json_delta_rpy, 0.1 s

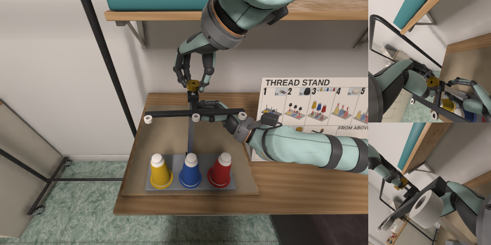R 487 -26 1033, -7 100 5, 100 7 0, 11, tips 13 27 104, 18 50 106, 3 50 105. L 485 -23 1112, 3 0 -100, -64 -77 -2, 23, tips 13 -21 104, 20 -57 105, 5 -57 105. Base. Head 0 31. Camera 208 -2 1274, 71 0 -71, 0 -100 0

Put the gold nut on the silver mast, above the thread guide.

{"right": {"grip": 0.00}, "left": {"position": {"x": 0.2, "y": -0.1, "z": -2.8}, "grip": 0.11}}
